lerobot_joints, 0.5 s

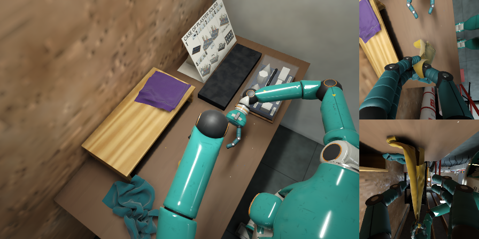R joints 37 80 -44 103 -24 53 -9, 406 -198 165, 5 94 -33, -100 3 -7, 51, tips 0 -34 146, 12 34 147, -12 34 147. L joints 126 43 -72 91 -67 90 -121, 422 -23 409, 17 -14 -97, -92 32 -21, 0, tips 0 0 143, 12 -4 147, -12 -4 148. Torso joints 477. Base. Camera 278 268 1121, 31 -41 -86, -83 -55 -4
{"right_j1.pos": 37.4, "right_j2.pos": 80.0, "right_j3.pos": -43.9, "right_j4.pos": 103.3, "right_j5.pos": -24.3, "right_j6.pos": 53.0, "right_j7.pos": -8.9, "right_grip.pos": 41, "right_thumb_x.pos": 0.0, "right_thumb_y.pos": -34.5, "right_thumb_z.pos": 145.5, "right_index_x.pos": 11.5, "right_index_y.pos": 34.5, "right_index_z.pos": 147.0, "right_middle_x.pos": -11.5, "right_middle_y.pos": 33.8, "right_middle_z.pos": 146.7, "left_j1.pos": 126.0, "left_j2.pos": 43.4, "left_j3.pos": -72.3, "left_j4.pos": 91.0, "left_j5.pos": -67.2, "left_j6.pos": 90.4, "left_j7.pos": -121.0, "left_grip.pos": 0, "left_thumb_x.pos": 0.0, "left_thumb_y.pos": -0.1, "left_thumb_z.pos": 143.3, "left_index_x.pos": 11.5, "left_index_y.pos": -4.4, "left_index_z.pos": 147.0, "left_middle_x.pos": -11.5, "left_middle_y.pos": -4.5, "left_middle_z.pos": 147.9, "t1.pos": 477.3, "forward.pos": 0.0, "left.pos": 0.0, "turn_left.pos": 0.0}

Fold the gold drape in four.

{"right_j1.pos": 40.0, "right_j2.pos": 75.3, "right_j3.pos": -46.8, "right_j4.pos": 104.6, "right_j5.pos": -28.0, "right_j6.pos": 48.4, "right_j7.pos": -6.2, "right_grip.pos": 20, "right_thumb_x.pos": 0.0, "right_thumb_y.pos": -23.7, "right_thumb_z.pos": 143.1, "right_index_x.pos": 11.5, "right_index_y.pos": 24.6, "right_index_z.pos": 144.7, "right_middle_x.pos": -11.5, "right_middle_y.pos": 24.3, "right_middle_z.pos": 144.5, "left_j1.pos": 126.0, "left_j2.pos": 43.4, "left_j3.pos": -72.3, "left_j4.pos": 91.0, "left_j5.pos": -67.2, "left_j6.pos": 90.4, "left_j7.pos": -121.0, "left_grip.pos": 0, "left_thumb_x.pos": 0.0, "left_thumb_y.pos": -20.3, "left_thumb_z.pos": 130.6, "left_index_x.pos": 11.5, "left_index_y.pos": 15.6, "left_index_z.pos": 136.2, "left_middle_x.pos": -11.5, "left_middle_y.pos": 18.0, "left_middle_z.pos": 135.8, "t1.pos": 477.3, "forward.pos": 0.0, "left.pos": -0.1, "turn_left.pos": 0.0}
